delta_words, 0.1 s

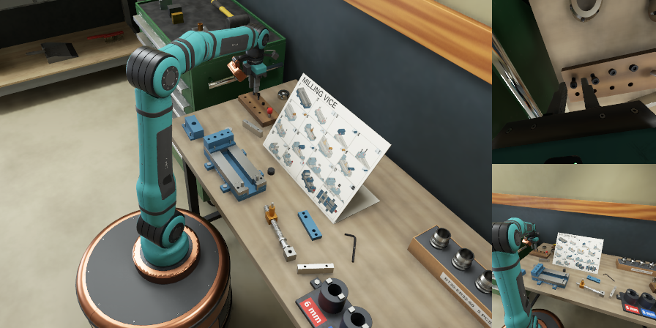R 43 961 1439, 0 100 0, 49 0 -87, 28. Camera 1842, 1 70 72, 100 -1 0

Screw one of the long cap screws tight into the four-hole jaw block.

R down 2 tipaway 0
